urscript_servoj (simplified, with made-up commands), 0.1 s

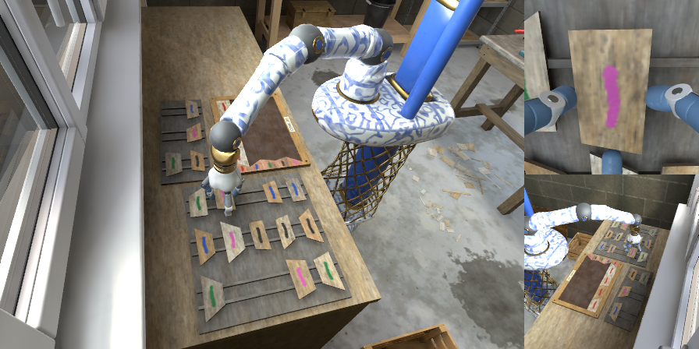R joints -20 70 24 52 -25 62 -109, 604 308 36, 0 0 -100, -86 51 0, 62, tips 0 -38 147, 32 19 147, -36 21 147. Torso joints 576. Base. Camera 699 837 781, -23 -61 -76, -96 25 10
servoj([-0.3443, 1.2279, 0.4126, 0.8993, -0.4442, 1.0852, -1.9008])
rq_move(144)
set_thumb([0.000, -0.038, 0.147])
set_index([0.032, 0.019, 0.147])
set_middle([-0.036, 0.021, 0.147])
set_torso([0.576])
set_base([0.000, 0.000, 0.0000])

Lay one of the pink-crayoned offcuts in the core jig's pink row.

servoj([-0.2929, 1.1369, 0.4175, 1.0680, -0.4448, 1.0109, -1.8954])
rq_move(149)
set_thumb([0.000, -0.036, 0.146])
set_index([0.031, 0.017, 0.147])
set_middle([-0.036, 0.021, 0.146])
set_base([0.000, 0.000, 0.0001])
